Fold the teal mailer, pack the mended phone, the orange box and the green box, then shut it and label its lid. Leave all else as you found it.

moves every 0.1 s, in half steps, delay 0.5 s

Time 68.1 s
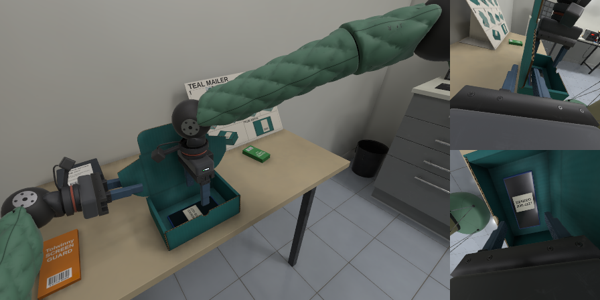C533 R482605362493600496445500584077e607507360 L439596356582517554555500417030e432621211

R551486551472500542500e612616561 L471502449464500554500
R533488552469500547500e595634554 L471504449464500556540
R517494554467500548500 L472504455470506553540
R507496554465500550500 L472504461475516548540
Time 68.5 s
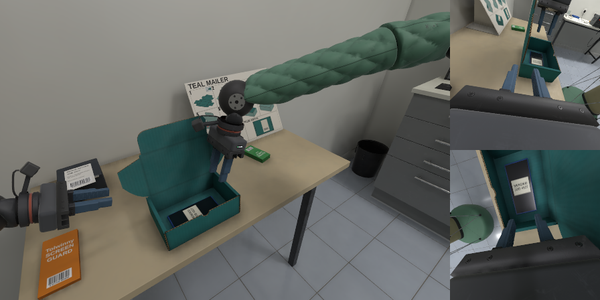C533 R497599373468593479445500584041e638515374 L427597345577540550555500417030e427610203

R501496553466500552500 L474506471486528540540
R501496553466500552500e526664517 L476508480495540534527
R500496551468500551500 L477510488500550529500
R502494549467500550500 L478510490503556524500
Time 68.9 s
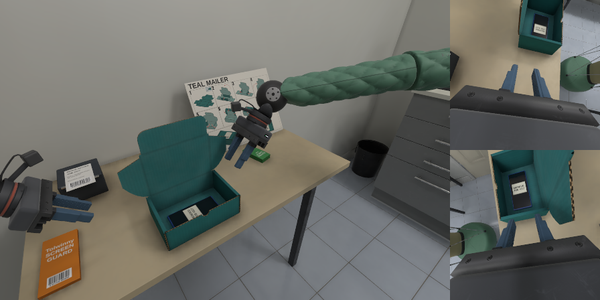C533 R505596384442571461445500583041e661539385 L420598335554576535554501416052e424596200

R503496534477500535500 L478508492504558522500e504490538
L478512492504560522500e503486534
L478510492505560524500e500470529
L476510493505560524500e500472522
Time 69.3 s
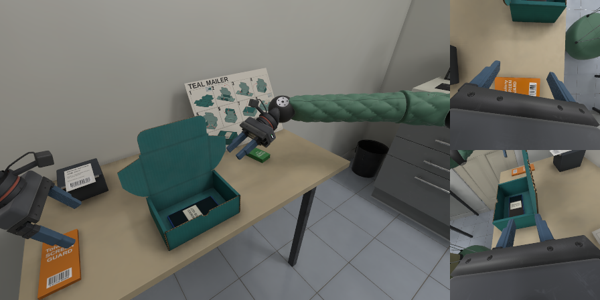C533 R505596394424540449445500583041e669563389 L415600330540589520533506406098e423592202

L476508493505560524500e502482518
L476512495505562524500e502492520
L476510495504560522500
L478512494504558522500
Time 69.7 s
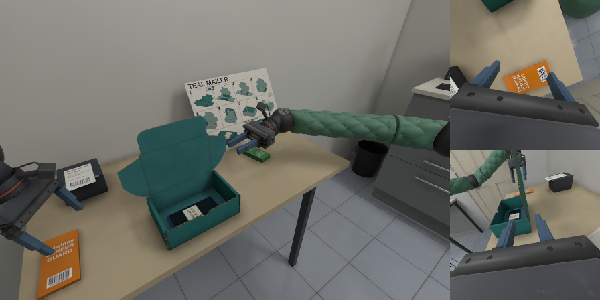C533 R505596400418518446445500584041e671584389 L409604329529595506483511402098e423587208

L480516494506556521500
L482526493504548518500
L487540495502532512500
L493552497502518508500
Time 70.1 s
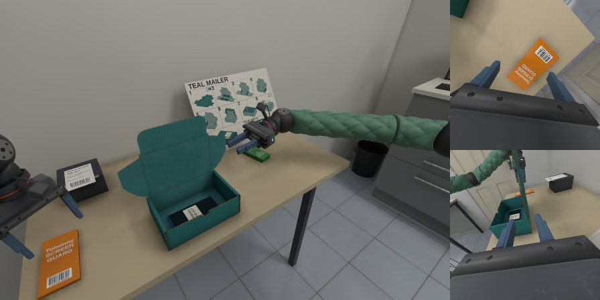C533 R505596400418518446445500583041e671584389 L404606328516599500445509417098e423584208

L500538500501508504500
L502512500500504502500
L504498499
hold
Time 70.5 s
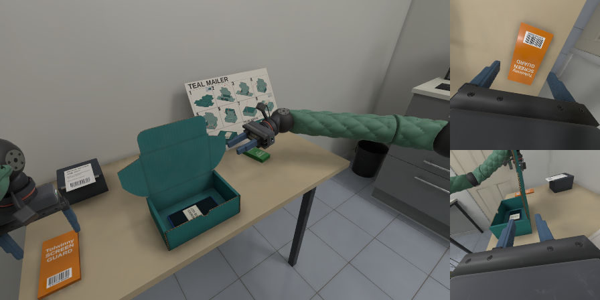C533 R505596400418518446445500583041e670584389 L399613326502600499417501445098e423585205

hold
hold
R465498477e455536499 L504514497e502504510
R429498453e425566495 L505530495
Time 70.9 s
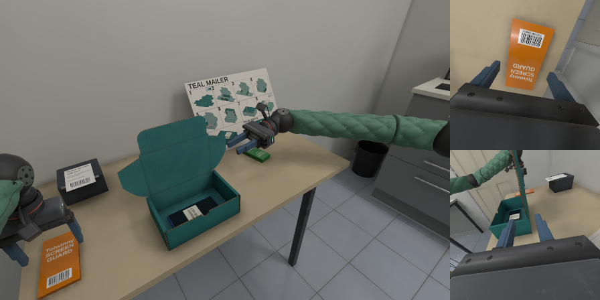C533 R505596400418518446445500583041e670584389 L399619326500600500414500448098e423587204

R412500440e409574492 L503536495
R420496447e412574487 L504532499500500500460
R443496461e428564486 L504514499500500500460
R466494474e448550486 L504500499500500500460
R487494486 L504494499502500500460
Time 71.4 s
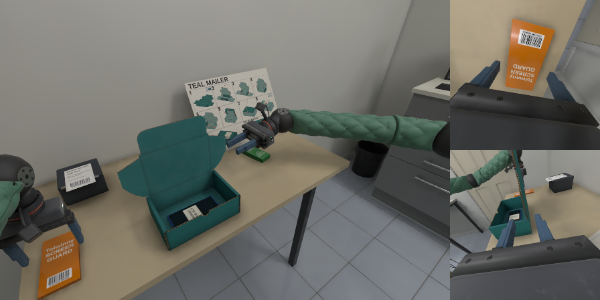C533 R500596396418518445445500583041e664590388 L399621326500600500414500448098e423587203

L504494499500500502490
L502496498500500502490
R502496500500500502460 L502496500500500500490
hold
